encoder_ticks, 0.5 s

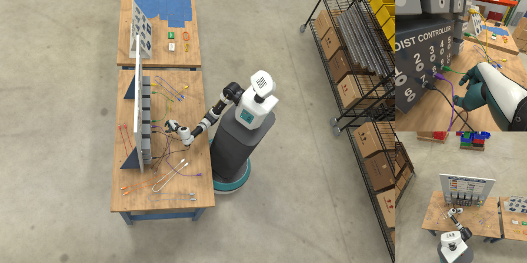R joints 11 8 99 -47 -110 119, 385 -431 120, 30 -40 -87, -63 -77 14, 15, tips 15 25 124, 15 68 126, 7 43 74, -10 40 66, -21 39 60. Torso joints 359. Base. Camera 1114 195 1968, -42 -21 -88, -64 76 12
2171,2144,3177,1508,799,3400,15,15,25,124,15,68,126,7,43,74,-10,40,66,-21,39,60,359,0,0,2048

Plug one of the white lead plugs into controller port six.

2270,2065,3074,1433,788,3137,15,15,26,124,15,68,126,7,43,74,-10,40,66,-21,39,60,359,0,0,2048
